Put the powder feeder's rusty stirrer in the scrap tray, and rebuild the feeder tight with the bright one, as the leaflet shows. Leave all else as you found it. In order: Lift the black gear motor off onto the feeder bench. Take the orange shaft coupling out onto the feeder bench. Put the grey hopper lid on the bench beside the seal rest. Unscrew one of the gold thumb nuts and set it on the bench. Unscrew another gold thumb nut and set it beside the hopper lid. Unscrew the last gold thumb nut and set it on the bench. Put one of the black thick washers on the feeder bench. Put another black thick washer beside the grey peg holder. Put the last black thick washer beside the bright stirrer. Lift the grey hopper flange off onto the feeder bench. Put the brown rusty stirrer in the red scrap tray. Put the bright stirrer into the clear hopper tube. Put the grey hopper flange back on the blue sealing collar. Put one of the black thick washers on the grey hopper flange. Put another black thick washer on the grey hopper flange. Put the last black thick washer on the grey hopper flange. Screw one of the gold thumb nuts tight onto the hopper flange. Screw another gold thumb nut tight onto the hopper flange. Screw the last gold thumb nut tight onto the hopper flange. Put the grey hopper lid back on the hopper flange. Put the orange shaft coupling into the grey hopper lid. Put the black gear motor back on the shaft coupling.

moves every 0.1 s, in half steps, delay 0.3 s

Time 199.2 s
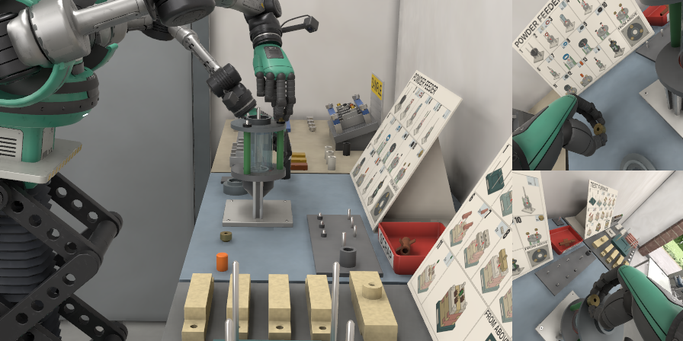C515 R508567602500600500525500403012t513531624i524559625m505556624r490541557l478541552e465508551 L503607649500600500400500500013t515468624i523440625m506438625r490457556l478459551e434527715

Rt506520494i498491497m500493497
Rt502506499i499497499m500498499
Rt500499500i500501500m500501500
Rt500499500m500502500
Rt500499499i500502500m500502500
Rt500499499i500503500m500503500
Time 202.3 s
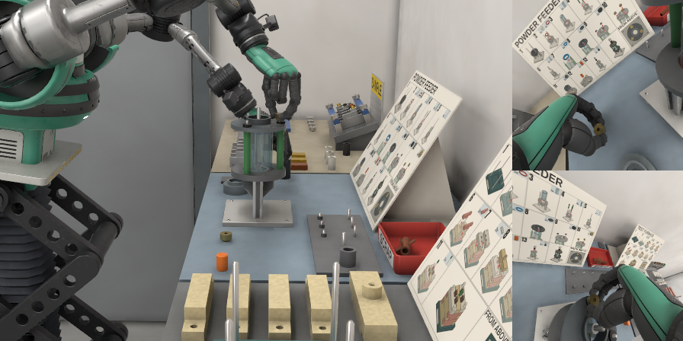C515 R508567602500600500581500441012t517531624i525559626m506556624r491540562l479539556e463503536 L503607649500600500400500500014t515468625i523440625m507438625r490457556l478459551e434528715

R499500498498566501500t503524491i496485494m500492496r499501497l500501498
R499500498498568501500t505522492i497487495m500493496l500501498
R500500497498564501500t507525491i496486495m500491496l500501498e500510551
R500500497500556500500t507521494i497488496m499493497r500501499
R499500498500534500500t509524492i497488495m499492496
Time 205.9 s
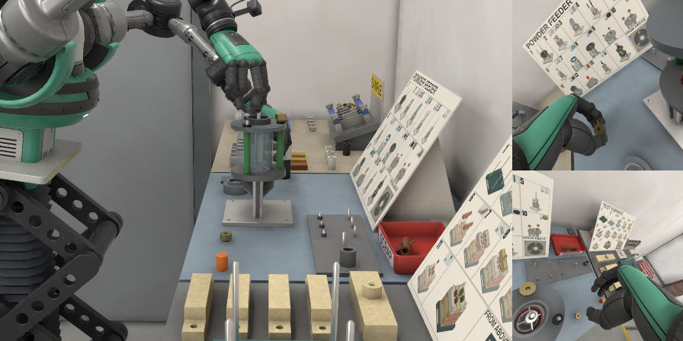C515 R491559577501600500566499425026t516526625i524567625m506567625r490540566l478539560e452492516 L503598647500600500400500491014t516468625i524440625m507439624r490457556l478459551e434525714

R485570478500462500500 L493394472501464502500e532446460
R490578485500462500500 L488406459501462502500
R496582488500462500500 L481420441500462500500
R497586490500464500500 L472442420500462500500
R497586490502462499500 L468460408501464502500e556450400
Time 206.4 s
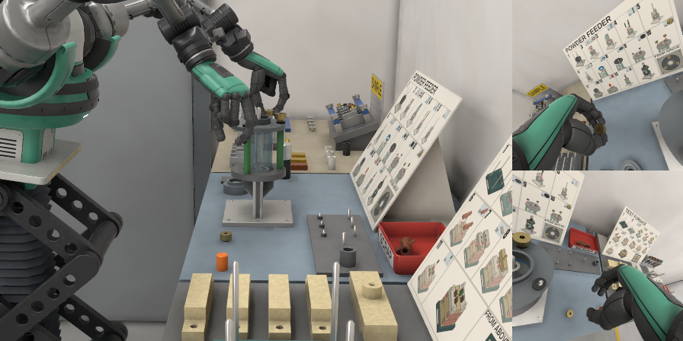C515 R485573568500600500588500452028t515525625i523568625m507568625r490540566l479539560e446498501 L502571641501600499408500461014t516468625i524440625m507438624r490457556l478459551e440513708

R495586491502462499500e495572461 L465474405501466502500e541436391
R495582491502464499500e489586457 L466488415500470500500e521432394
R497568492502472499500e486576463 L474512439500478500500e514460425
R498548494502480499500e484554474 L487534467498488501500e515494455
R499524498500490500500e490528485 L496542488498496501500
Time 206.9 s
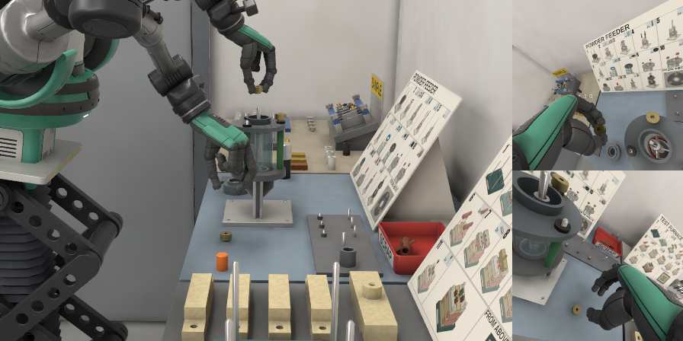C515 R484595566500600499599500484028t515525625i523568625m507568625r490540566l479539560e446511493 L495557622500600500426500433014t516468625i524440625m507438624r490457556l478459551e453500686

R500508500500496500500 L499540498
L498524501
hold
hold
R500500500
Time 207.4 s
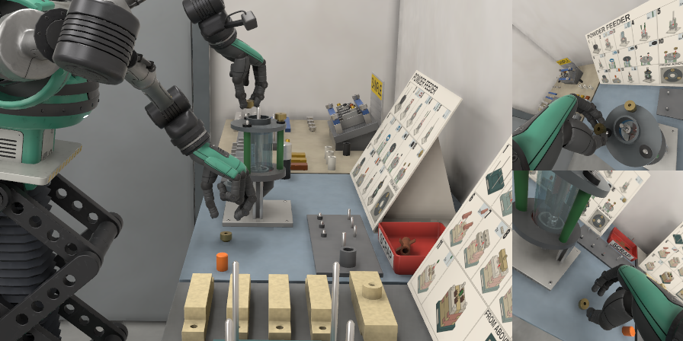C515 R483606565500600500600500500028t515525625i523568625m507568625r490540566l479539560e444523487 L492564613500600500433500426014t516468625i524440625m507438624r490457556l478459551e456496674

hold
hold
R501500502
hold
Lt500483494m499507497
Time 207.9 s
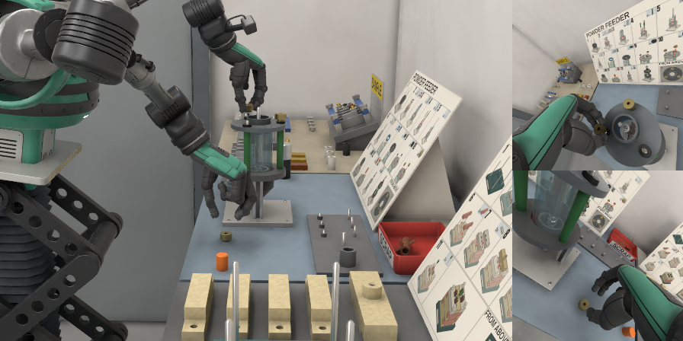C515 R483606565500600500600500500028t515525625i523568625m507568625r490540566l479539560e444523487 L491565613500600500433500426014t516468625i524440625m507438624r490457556l478459551e456497674

hold
hold
L500500500496500498500
L499502498493500498500
L499506498
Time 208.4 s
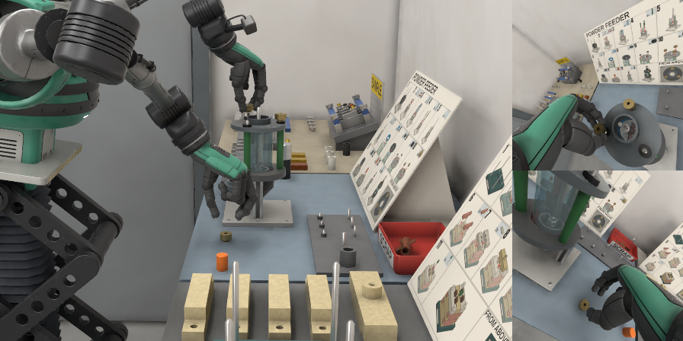C515 R483606565500600500600500500028t515525625i523568625m507568625r490540566l479539560e444523487 L491565613500600500433500426013t514467624i524440625m506438625r490457556l478459551e456497674

L500506500497500500500
L500504500
hold
hold
hold
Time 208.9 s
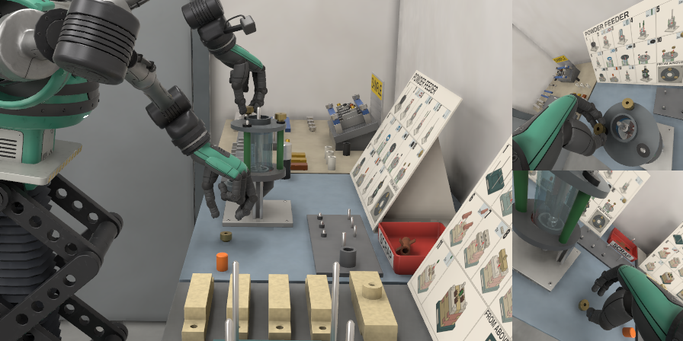C515 R483606565500600500600500500028t515525625i523568625m507568625r490540566l479539560e444523487 L491567613501600496433498426013t514467624i524440625m506438625r490457556l478459551e456498675

R500514500e500516497 L500502500500504500500
R499530498e500534497 L500504500500512500500
R497542500 L498504501500540500500
R497544500 L498502501500562500500t502487496i499507497m500506498
R498536501 L500500503500540500500t501496499i500502499m500502499
R500526500t500504500i500497500m500497500e501524502 L498500504502502499500t500501500i500499500m500499500
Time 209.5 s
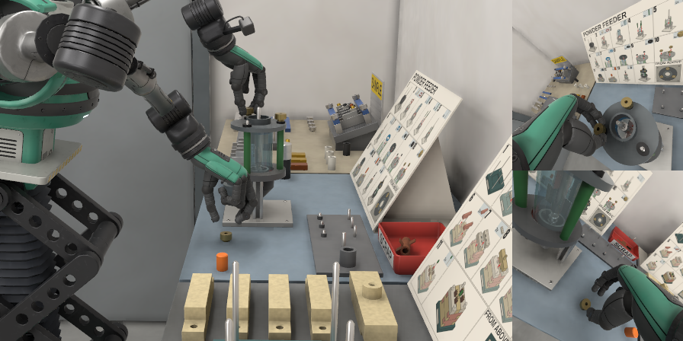C515 R483609565500600500600500500028t515525625i523568625m507568625r490540566l479539560e444526487 L491567613501600496430498428013t514467624i524440625m506438625r490457556l478459551e456498676

R500514500t500507500i500495500m500495500 L493498508504480499500t499501500i500499500m500498500e502488483
L488496514508478501500t499501500i499498500m500497500
Rt500506499i500495500m500495500 L486494521506486501500t499502500i499498500m500497500
Rt500507499i500495500m500495500 L483496521501494502500
Rt500502499i501500500m500495500 L477496510m500500501
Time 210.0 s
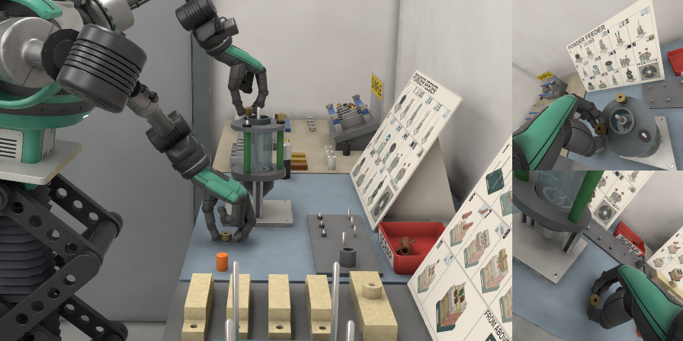C515 R483617565500600500600500500023t515528625i523566625m507566625r490540566l479539560e445532488 L491567613501600497417499444017t515470625i525438625m506437624r490457556l478459551e454498681

Rt501503499i500498499m500499499 L478496489t500501500i500499500r500502503l500500502
Rt501510497i499495498m500497498r500500498l500500498 L510500454r500503504l500501503
Rt502517495i499492498m499494497r500500497l501500497 L543504435i500499500r500502506l501503504
Rt502518494i499491497m499493497 L560502460m500499500l501502503
R502498496r500500497l501501497 L550498509i500505499r500499503l501501503e498502507
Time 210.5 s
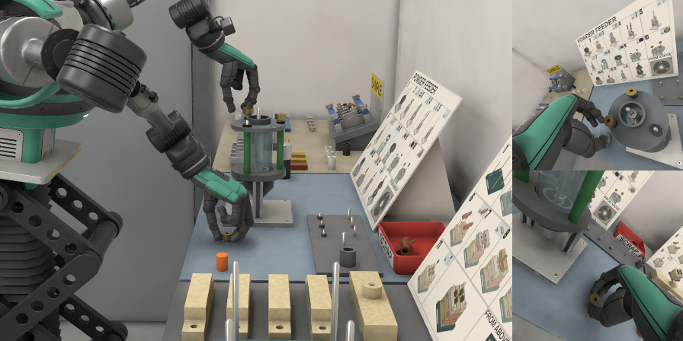C515 R483617565500600500600500500017t515530625i524563625m507561626r490540566l479539560e445532488 L486566616500600500421500438021t515471625i524436626m506435625r490458557l478459551e453497681

R500488497m500493497r500500497 L508498555m501503499r500500502
R498474501t501516495l500500498 L463498570r500500502l500500502
R498458504i498490497r500500497l500500498 L440500537
R498452504 L447500494t490491498l500500501
R501458502r500501497l500501498 L492500445t497496499r500500501l500500501
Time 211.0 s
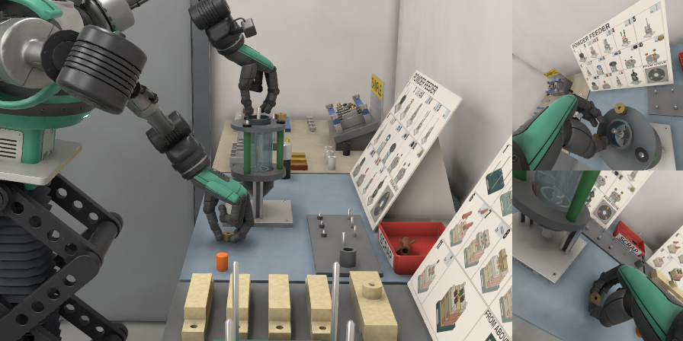C515 R483616564500600500600500500013t515533624i525562625m506560625r490540561l479540556e445532487 L496566613500600500421500438025t519474625i524435625m506434625r490459563l479461557e455498678

R500470497 L537504427t499499500l500500501e530498428
R502486496 L559502458r500500501
Rt502516495r499501499l500501498 L550498509t501500500i500505499l501500501
L506498556i500501500
L465500571
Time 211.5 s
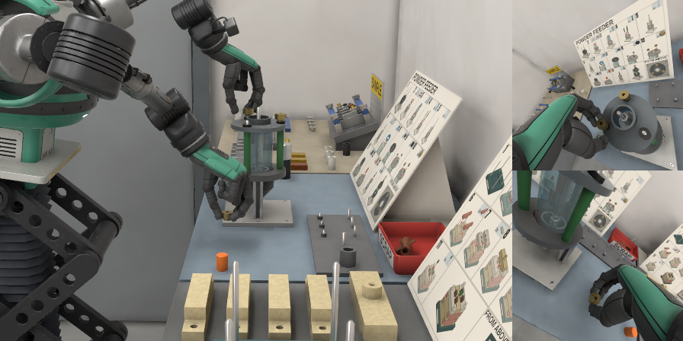C515 R483606565500600500600500500013t514533624i525562625m506560625r490541558l479541553e442528486 L490567611500600500422500438026t514472624i524430626m506431626r490460565l478461558e456497675

Rt503516495r500501499 L441500539i500499500e477492536
L447500494t490491499e495484491
L491500443t496496499
L538502426t499499500
L559502458
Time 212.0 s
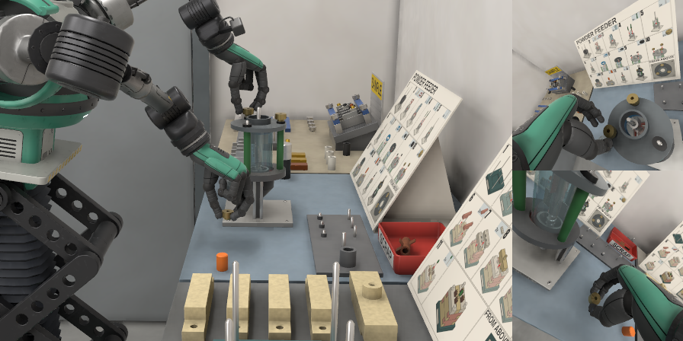C515 R483606564500600500600500500013t515533624i525562625m506560625r490542557l478542551e442528485 L489567618500600500421500438026t518475625i524435625m507435625r490460565l479461559e453498683

R500500497 L550500509i500505499
L506498556
L465500571r500500501
L440500537e477490536
L447500494t490490498e495484491
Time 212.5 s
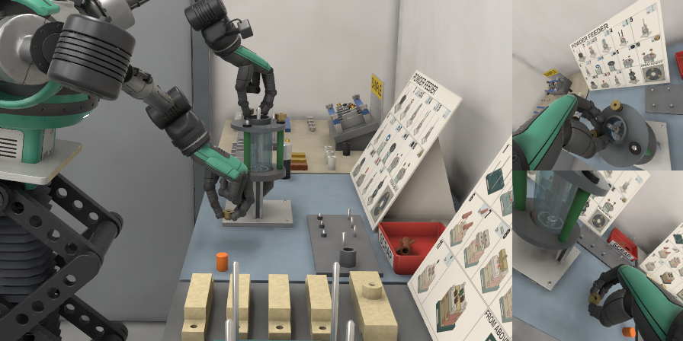C515 R483606564500600500600500500013t515533624i525562625m506560625r490542556l478542551e442528485 L496567610499600500421500438025t514474625i524434625m507434625r490460565l479461559e457498675

L492500445
L538504426t500499500
L560500457
L549498507
L506498556
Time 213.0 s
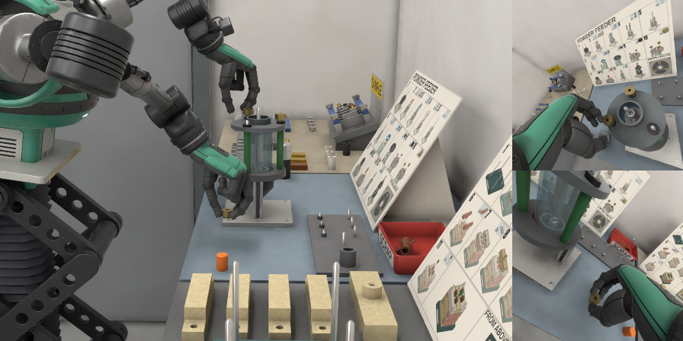C515 R483606565500600500600500500013t515533624i525562625m506560625r490542556l478542551e442528485 L487567615500600500422500438023t515471624i523431626m507435625r490460566l479461559e454496679

L463500573e467496567
L441500539t497497499
L447500494t490490498
L492500445t497496499
L538504426t499499500
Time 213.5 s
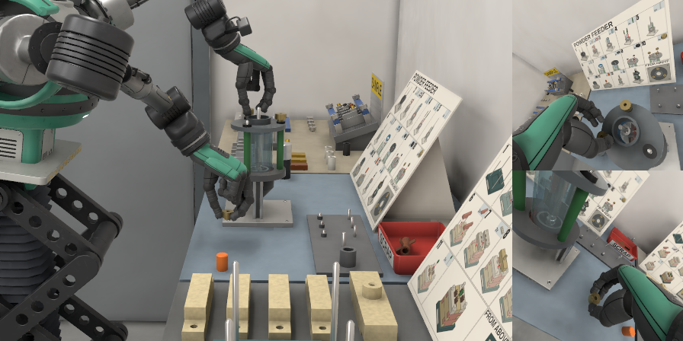C515 R483606564500600500600500500013t515533624i525562625m506560625r490542556l478542551e442528485 L493567616500600499421500439031t525480626i524435625m507435625r490460566l479461559e454498681

L560502457t500501500
L550500509e499504508
L506498556e477496551
L463500573t502497500
Rt501516495i497489497r500501500 L441500539
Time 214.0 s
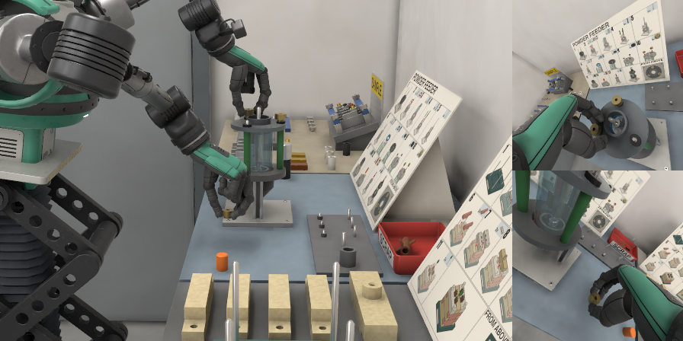C515 R483606565500600500600500500013t515533624i525562625m506560625r490542556l478542551e442528485 L493567609500600500421500438023t515471624i524434625m507432626r490460566l479461559e457498674

L448500493t490490499
L491500443t497496499
L538504426t499499500
L560500457e518502458
L550498509t501501500
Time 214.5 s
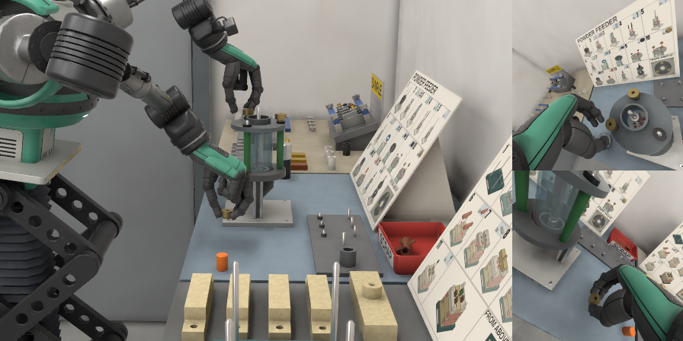C515 R483606565500600500600500500013t515533624i524562626m506560625r490543556l478542551e442528485 L487567617500600499421500438023t515472625i524435625m507435625r490460566l479461559e453497682

L506498556
L467502575
L464502557
Lt490490499
L498500507t496494499
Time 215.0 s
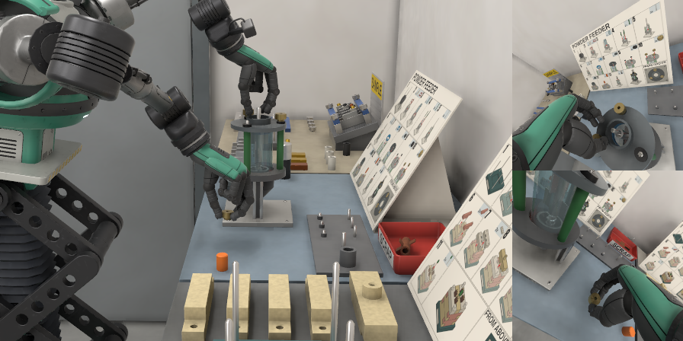C515 R483606564500600500600500500013t515533624i523562626m506560625r490543556l478542551e442528485 L495567613500600500421500438025t519474625i524435625m507435625r490460566l479461559e455497678

Lt499498500
hold
Lt501501500
R498498501
hold
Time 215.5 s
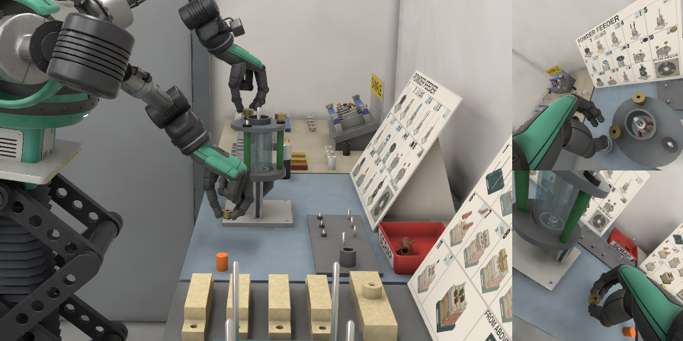C515 R483606565500600500600500500013t515533624i523562626m506560625r490543556l478542551e442528485 L491567621500600500421500438021t514471624i524435625m507435625r490460566l479461559e452498685

R499498498
hold
Ri498489496m500494498
hold
L487498490
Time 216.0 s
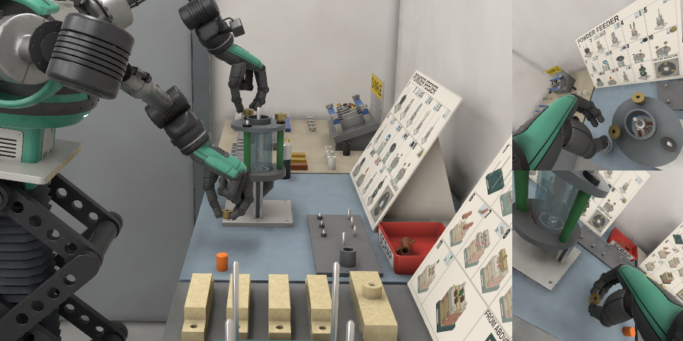C515 R483606564500600500600500500013t515533624i523562626m506560625r490543556l478542551e442528485 L491567620500600500421500438022t515472624i524435625m507435625r490460566l479461559e452498685

L466498473
L476498450
L517502428e528494426
L551502442i500501500
L558500487i500508499
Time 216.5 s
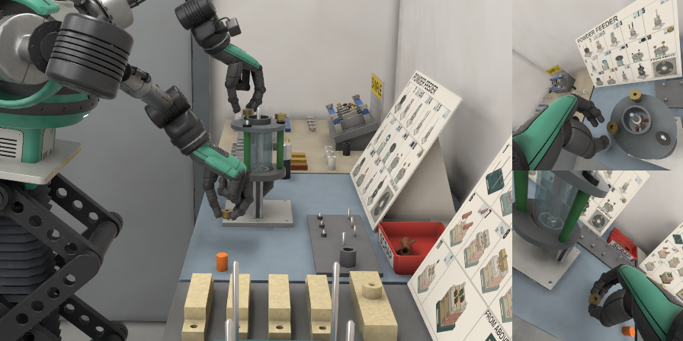C515 R483606564500600500600500500014t514533624i523562625m506560625r490543556l478542551e442528485 L488567618500600500421500438022t515472624i524435625m507435625r490460566l479461559e453497683

L530498535m500506498
L483500569
L451502557
L438502519t492493499m500499500e486488514
L468500466t495492499i500499500
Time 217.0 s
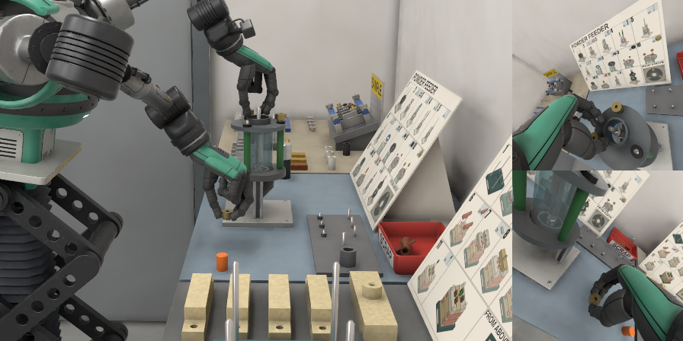C515 R483606564500600500600500500014t514533624i523562625m506560625r490543556l478542551e442528485 L496567612499600500421500438024t514474625i524435625m507435625r490460566l479461559e456498676

L518500429t499498499
L552502441
L559500484t500501500i500508499
L529498536m500506499
L483500572t501499500m500501500e470496565
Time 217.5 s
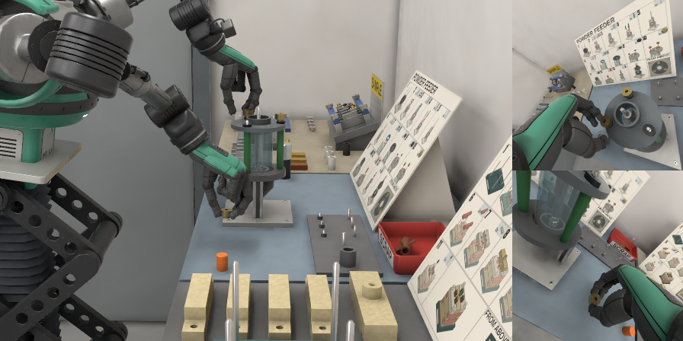C515 R483606565500600500600500500014t514533624i523562625m506560625r490543556l478542551e442528485 L489567613500600500422500438025t515471624i524427626m506434625r490460566l479461559e455496677

L451502557t501498500i500499500
L438500516t493492499i500499500
L469498464t496492499
L518502429t499498500
L552504441
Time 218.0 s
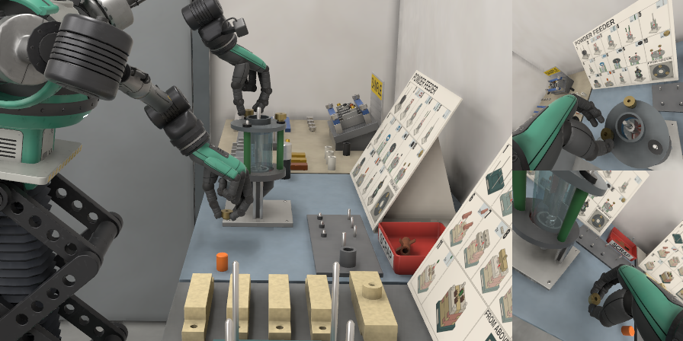C515 R483606564500600500600500500014t514533624i523562625m506560625r490543556l478542551e442528485 L491567618500600500421500438028t518478625i524435625m506434625r490460566l479461559e453497682

L557500485t500501500i500508499e509506483
L529498536m500506499e486498531
L485498571m500502500
L451502557t502498500i500499500
L440502517t493493499i500499500
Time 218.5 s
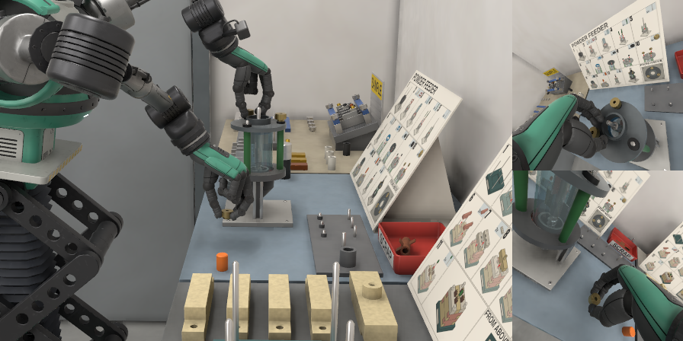C515 R483606564500600500600500500014t514533624i523562625m506560625r490543556l478542551e442528485 L495567609499600500421500438025t513473625i524434626m506433626r490460566l479461559e457497674

L468498466t496493499
L518500429
L551502439t499500500e526502439
L557500485i500508499
L530498535i500503499m501506498
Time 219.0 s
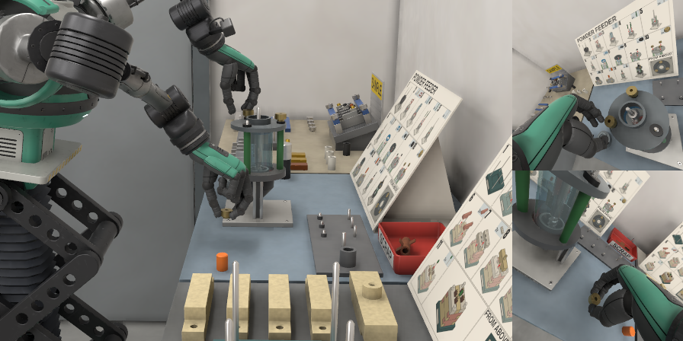C515 R483606565500600500600500500014t514533624i523562625m506560625r490543556l478542551e442528485 L487567616501600500421500438022t516472625i524434626m506435626r490460566l479461559e454497680

L485500571
L459502561i500499500m500500499
L458502528t493493498m500499500
L480500491502492499500t494490498
L502502473502478499500t499498499e518492452
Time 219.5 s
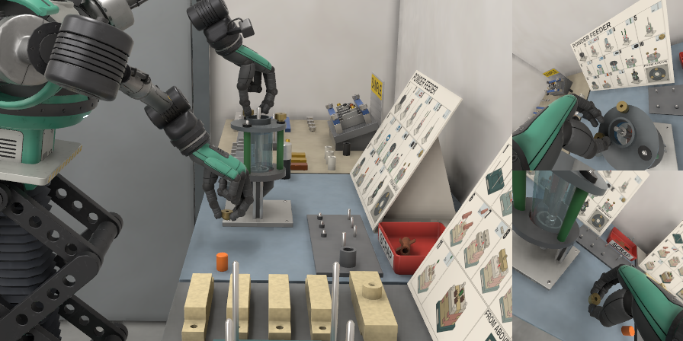C515 R483606564500600500600500500014t514533624i523562625m506560625r490543556l478542551e442528485 L494567615500600499421500439028t522478626i524436625m507435625r490460566l479461559e454498680

L515504470500466500500e522496444
L514504479501460502500e522502447
L508502488500468500500t501501501e516504462
Le505498483
hold
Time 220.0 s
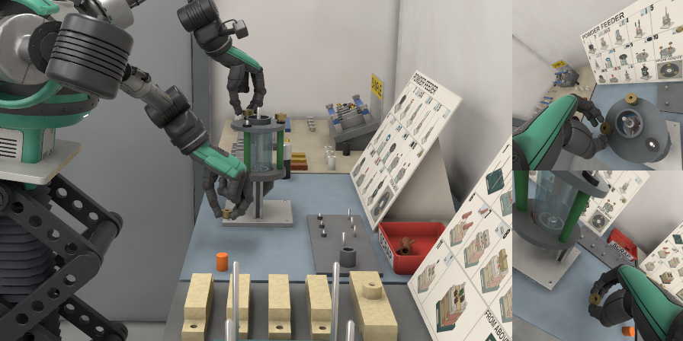C515 R483606564500600500600500500014t514533624i523562625m506560625r490543556l478542551e442528485 L490568615501600500430501428022t514471624i524434625m507434625r490460566l479461559e456497676

hold
Lt500494500i500505500m500505500
hold
Lt500498500i500506500m500505500
Lt500499499i500506500m500505500
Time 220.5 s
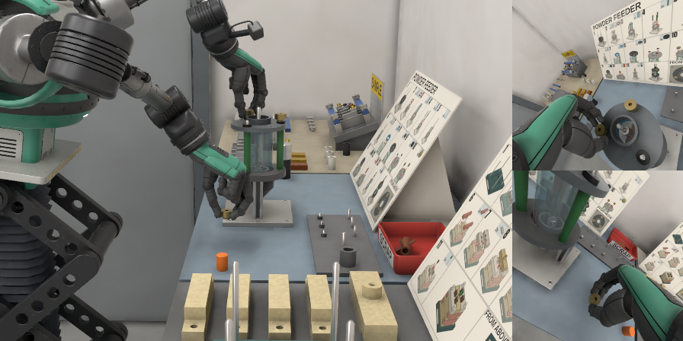C515 R483606564500600500600500500014t514533624i523562625m506560625r490543556l478542551e442528485 L491568613501600500441501419023t515473625i524434625m507434625r490460566l479461559e457497671

Lt500495499i500501500m500501500
Lt501484496i499505498m499505498r500500498l500500499
Lt503473491i498509496m499509495r500500497l500500498
Lt504468487i498513495m499512494l501500497
Lm499512494r500500497
